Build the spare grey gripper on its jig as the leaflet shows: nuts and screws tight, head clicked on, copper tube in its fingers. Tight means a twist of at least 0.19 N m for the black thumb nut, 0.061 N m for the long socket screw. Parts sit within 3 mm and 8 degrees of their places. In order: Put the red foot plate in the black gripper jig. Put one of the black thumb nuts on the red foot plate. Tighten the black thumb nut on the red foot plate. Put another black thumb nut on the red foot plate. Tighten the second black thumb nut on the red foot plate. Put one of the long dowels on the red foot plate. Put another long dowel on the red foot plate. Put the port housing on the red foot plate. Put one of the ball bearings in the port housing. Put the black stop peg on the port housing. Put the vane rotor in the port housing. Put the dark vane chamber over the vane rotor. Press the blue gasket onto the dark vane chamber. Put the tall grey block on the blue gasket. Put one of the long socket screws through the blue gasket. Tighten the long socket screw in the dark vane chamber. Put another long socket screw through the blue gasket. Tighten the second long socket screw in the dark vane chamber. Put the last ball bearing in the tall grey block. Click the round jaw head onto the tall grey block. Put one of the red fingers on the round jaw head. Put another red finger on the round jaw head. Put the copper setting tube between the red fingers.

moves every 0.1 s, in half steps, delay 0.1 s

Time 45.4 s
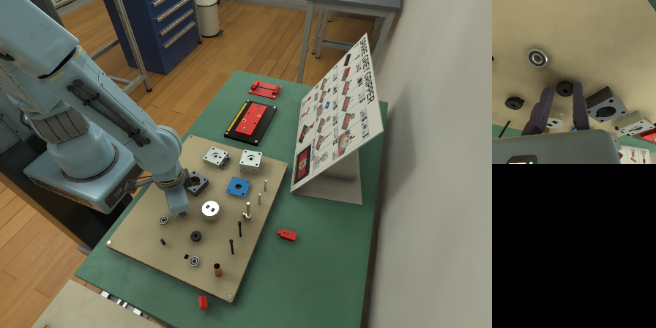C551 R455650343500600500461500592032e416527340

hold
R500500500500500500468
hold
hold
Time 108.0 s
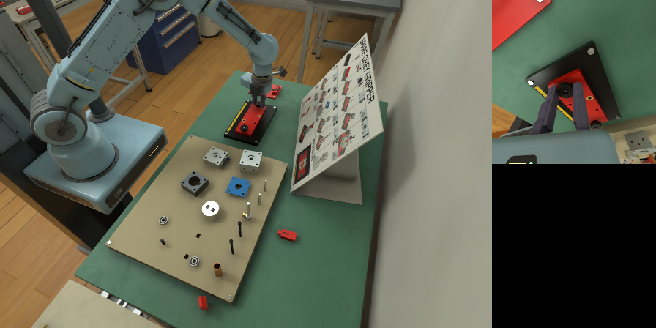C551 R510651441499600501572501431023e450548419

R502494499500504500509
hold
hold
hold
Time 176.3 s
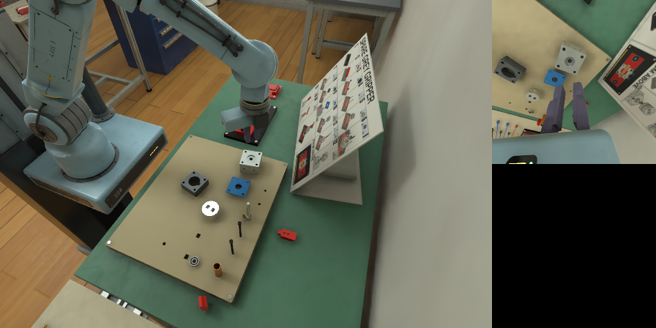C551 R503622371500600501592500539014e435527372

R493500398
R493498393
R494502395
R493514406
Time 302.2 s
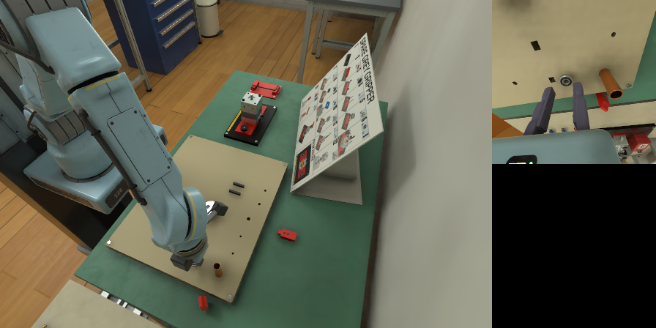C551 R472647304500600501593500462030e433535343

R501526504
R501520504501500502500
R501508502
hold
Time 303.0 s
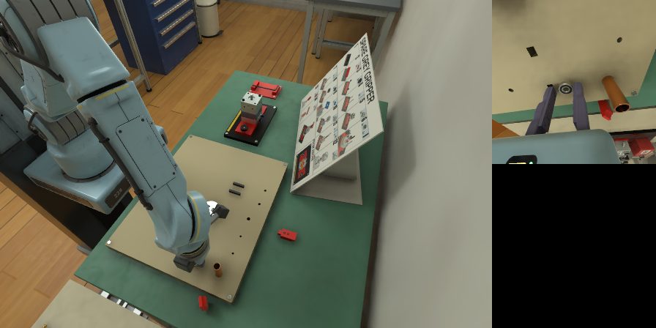C551 R472650304499600501593501462024e435537342

hold
hold
hold
R502474508
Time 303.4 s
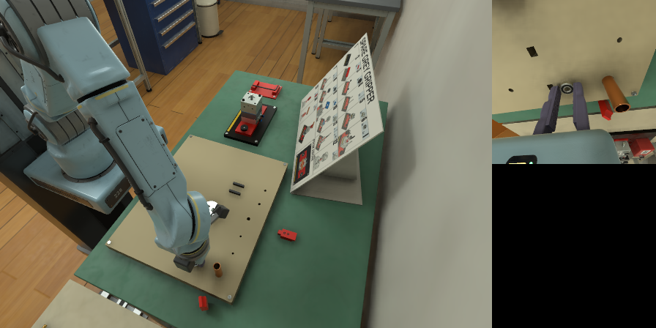C551 R472650304499600501593501462021e435537342

R504450522
R512450553e479466542
R522464581
R528476594500500500500
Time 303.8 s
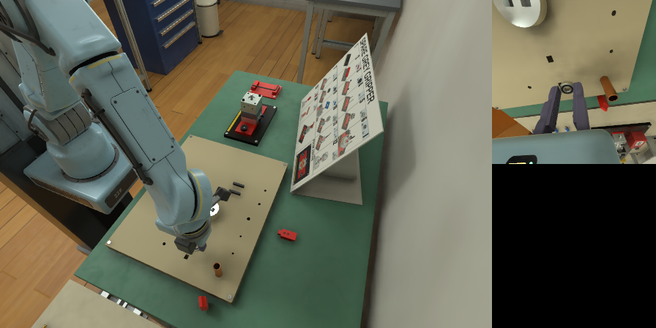C551 R474642313499600501593501462021e432532348

R527482596
R527484596
R527482596
R525484599
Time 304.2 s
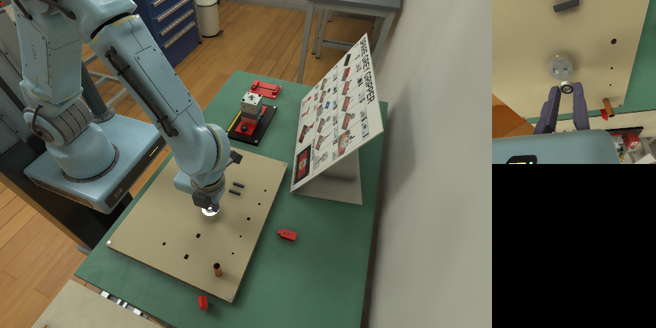C551 R480637334499600500593501462021e432527361

R527484596
R527484596502502499500
R527484598
R525484597
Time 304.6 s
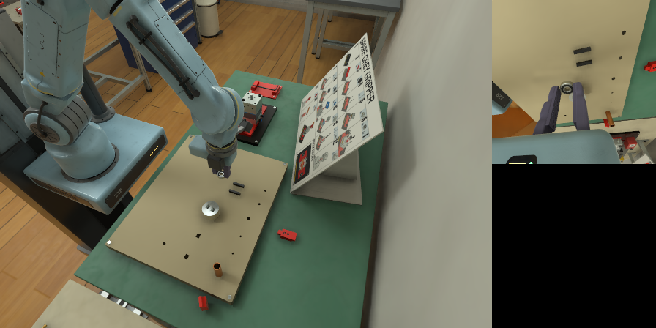C551 R486634356499600501592501461021e431525373

R528484600
R528484600
R527484596
R527482596
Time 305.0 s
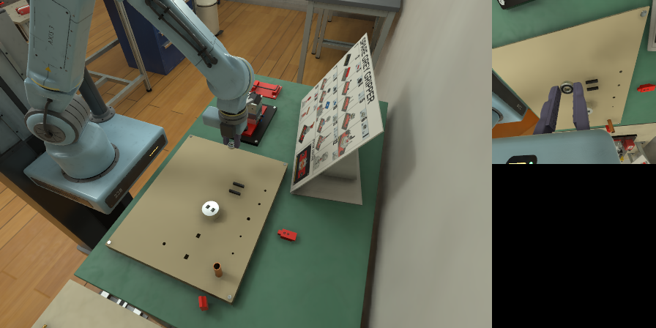C551 R491630378499600501592501461021e431524384

R527482596
R525484599
R525486597500502500500
R527484598e511510536
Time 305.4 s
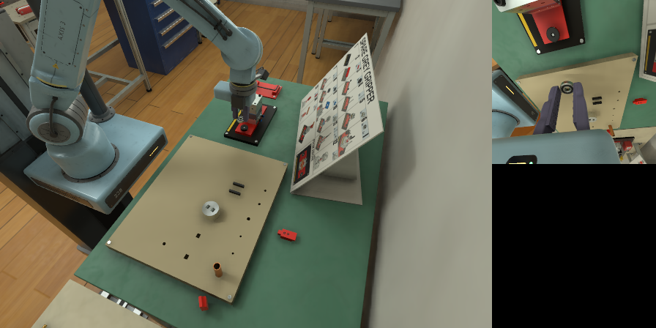C551 R497626399499600501592501461021e432525394

R527484596
R525484591
R523486583
R516496560
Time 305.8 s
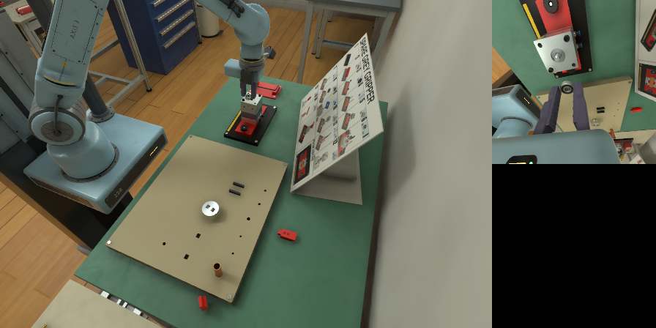C551 R502623420499600500592501460021e435528402

R508504535
R504506513
R502502506
hold
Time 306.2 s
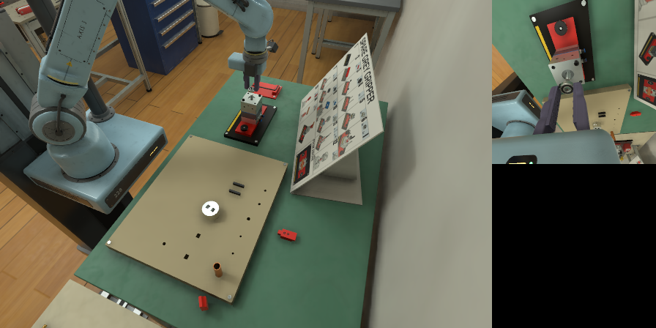C551 R504623427499600500592501460021e437531407

hold
hold
R499510498
R499522498
R500524500
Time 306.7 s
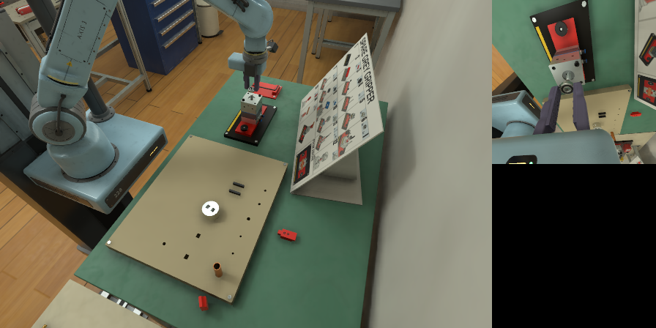C551 R504624427499600501592501460021e437531407

R500520500
R500512500
hold
hold
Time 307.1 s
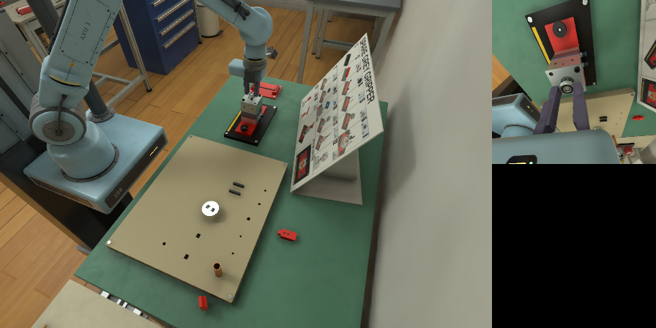C551 R504628427499600500592501460021e438533408

R498506501
R499514502
R501516502499500498500
R500514500
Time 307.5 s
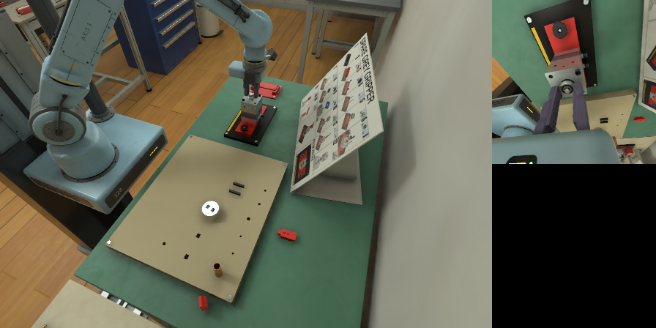C551 R504630427499600500592501460021e439533408

R499508498
R500504500
hold
R500502500
R500502500500500500514
R500502500500500500508
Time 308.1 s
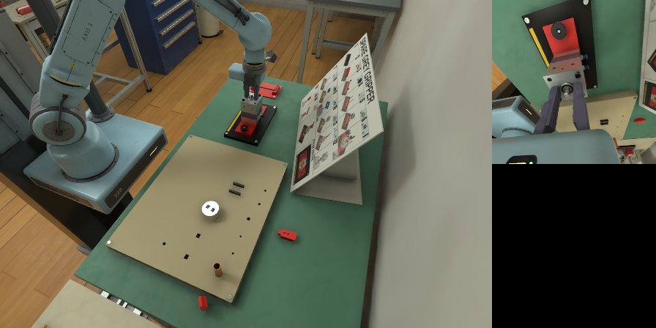C551 R504631427500600500592500460021e439533408

hold
hold
hold
R502498499
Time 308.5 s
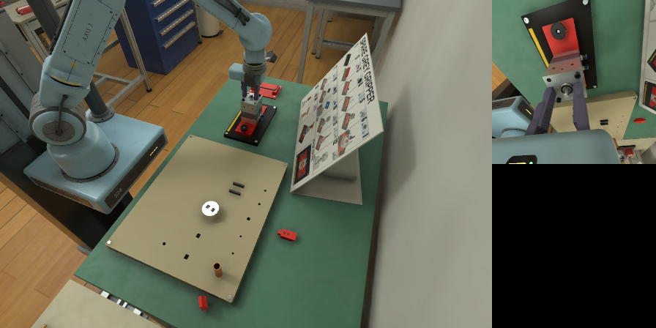C551 R504632427500600500592500460029e439534408

R503492497
R501470489
R496452478500498500500
R486462446500490500500
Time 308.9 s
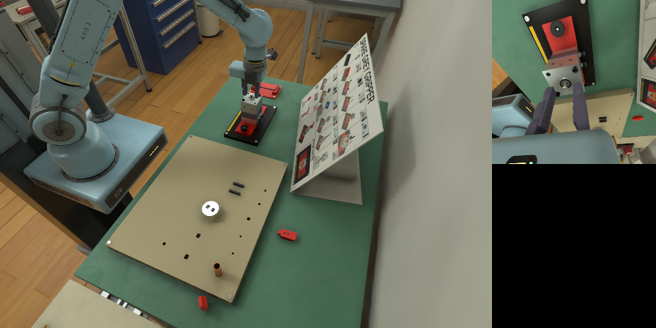C551 R504627425500600500592500461029e438533408

R479488415500482500521
R474504399500480500500
R472510398500480500500
R474514397501480502500
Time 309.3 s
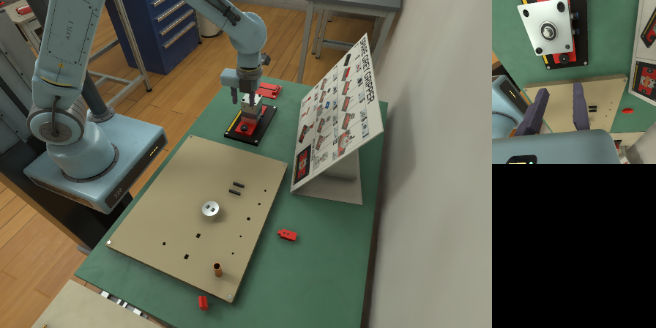C551 R499625407500600501596500473046e434527398

R474516397499480502500
R472514400498480501500
R472514400500480500500
R474514399500480500500
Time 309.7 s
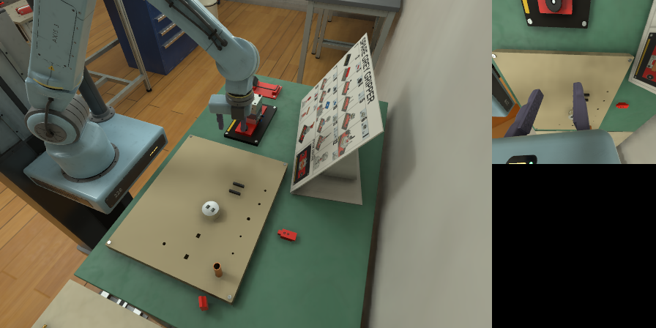C551 R494628385500600501599500488050e431524387

R474514399498480501500
R472514398498482501500
R474514399500482500500
R474514399500480500500
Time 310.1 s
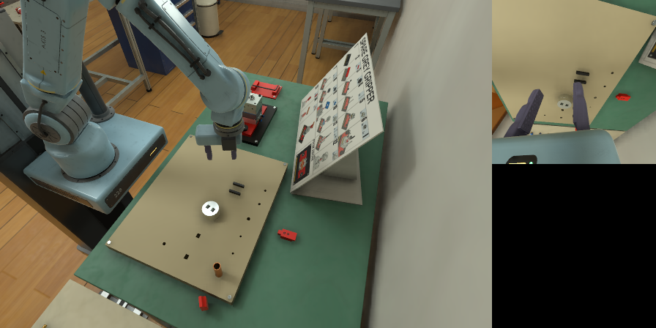C551 R488631362500600501600500503050e430524376

R475516401498480501500
R475526409498482501500e502514443
R480536427500486500500
R489538455500492500500
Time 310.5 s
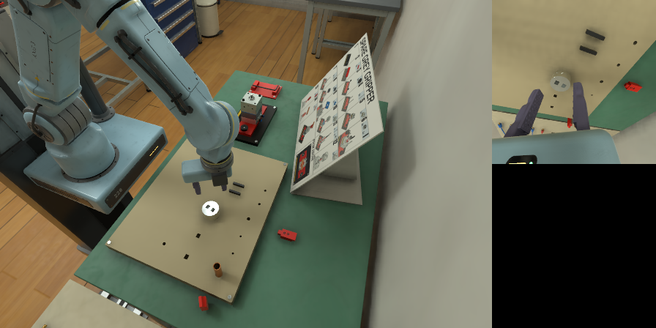C551 R483636342500600500598500518050e430525364

R494534481
R499520496
R500508500
R500502500
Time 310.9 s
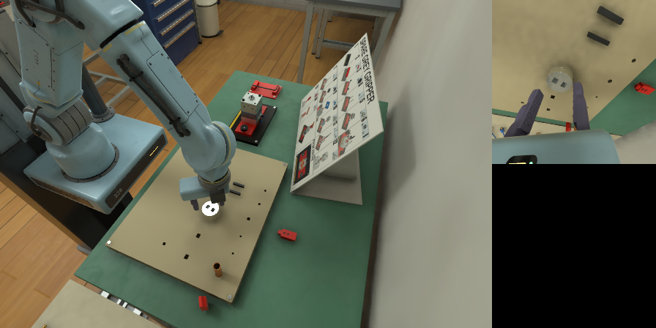C551 R482642337500600501598500520050e433529359

hold
R500500500
hold
R500502500
R498516501
R496530501
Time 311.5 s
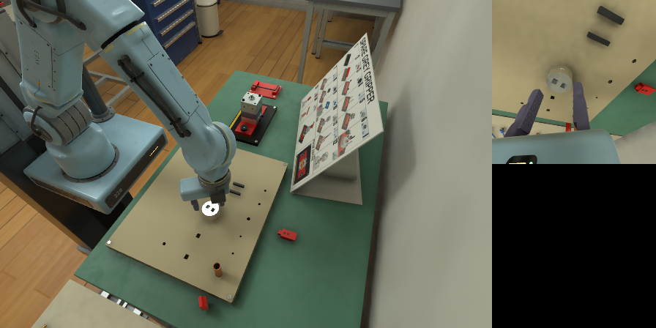C551 R482643337500600500598500520050e433529359

R496532501
R498524501
R498512501
R500504500
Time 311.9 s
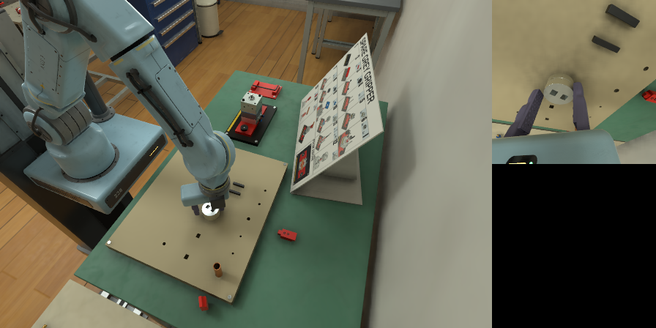C551 R481649338500600501598500520050e436532357

hold
R500500500500500500460
R500500500500500500460
R500500500500500500460
R500500500500500500460
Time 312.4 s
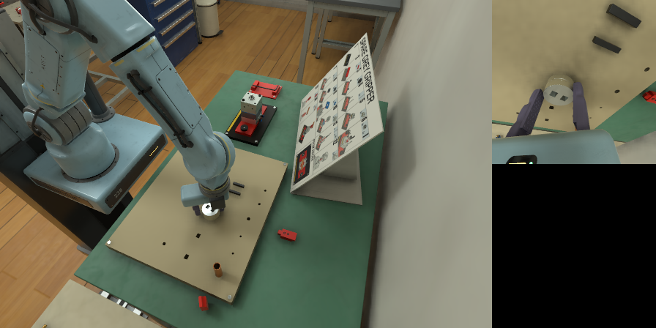C551 R481649338500600501598500520043e437532357

R500500500500500500490
R500500500500500500490
R500500500500500500490
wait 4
R503472510
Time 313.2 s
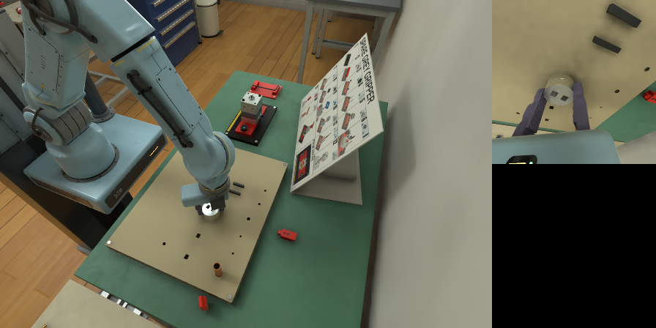C551 R481649338500600501598500520041e437532357

R507446523500498500500
R514446554500496500500
R523462583501494502500
R529472598501494502500
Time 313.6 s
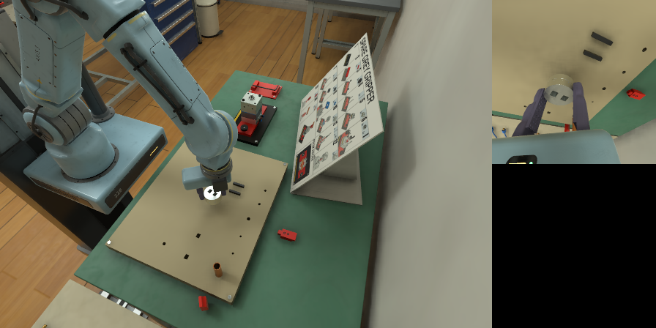C551 R483640346500600501598500522041e433527363

R529474598500494500500
R529478598500494500500
R528478600500494500500
R528478602500494500500
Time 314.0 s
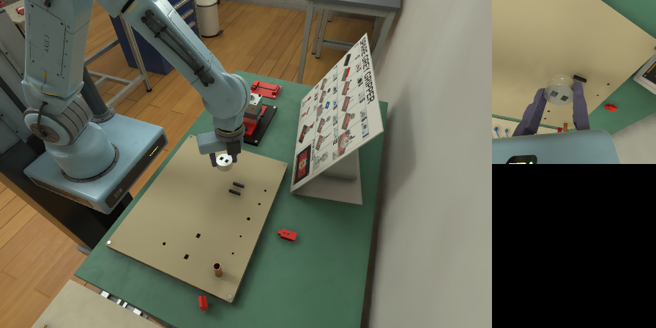C551 R489634368499600500596501526041e432525374

R528478602502494499500
R528480600502492499500
R527478598500492500500
R528478602500494500500
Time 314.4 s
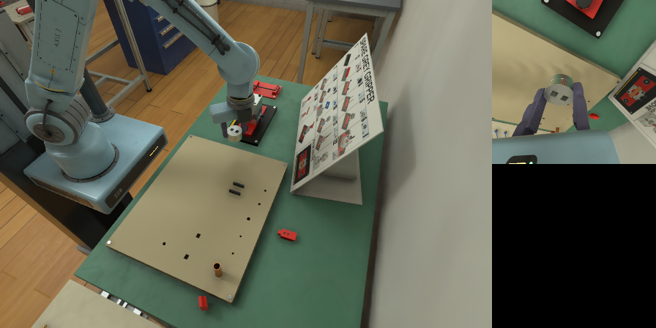C551 R495629390499600500595501531041e433525384

R528478600500494500500
R527478598500494500500
R527478596501494498500
R526480594501494498500e516516533
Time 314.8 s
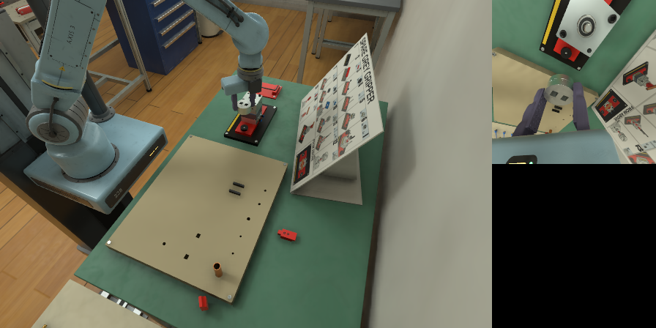C551 R501624413499600500594501535041e435528394

R523482585500494500500
R519492563
R511502536500498500500
R505504517
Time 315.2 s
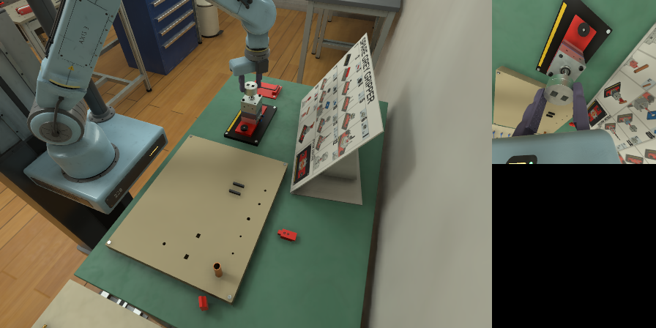C551 R506622429499600500592501539041e439531401

R502502506
hold
hold
hold
R500508500
